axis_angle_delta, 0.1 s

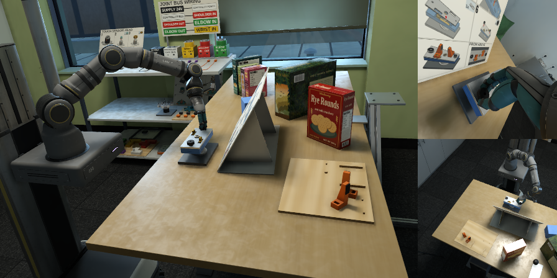R 487 268 92, 0 0 -100, 37 -93 0, 20, tips 9 22 104, 21 53 106, 6 56 106. Base. Camera 892 -880 586, -29 86 -41, 96 28 -9

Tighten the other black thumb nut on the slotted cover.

position: -0.2 0.0 0.2; rotation: 0.01 0.00 1.00 19.7; gripper: 2.2; thumb: 0.0 -0.2 0.0; index: 0.0 0.0 0.0; middle: 0.0 0.1 0.0
base: 0.0 0.0 0.0
